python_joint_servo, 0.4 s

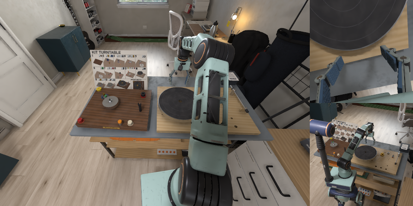R joints 21 54 17 57 -15 71 4, 661 -142 99, -1 0 -100, 16 99 0, 101. Torso joints 356. Base. Camera -2 124 640, 66 -9 -74, -14 -99 0
arm.servo_j([0.362, 0.944, 0.301, 1.001, -0.259, 1.235, 0.068])
arm.gripper.move(0.101)
torso.move(0.356)
base.move(0.000, 0.000, 0.000)

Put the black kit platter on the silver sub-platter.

arm.servo_j([0.361, 0.951, 0.297, 1.016, -0.263, 1.208, 0.071])
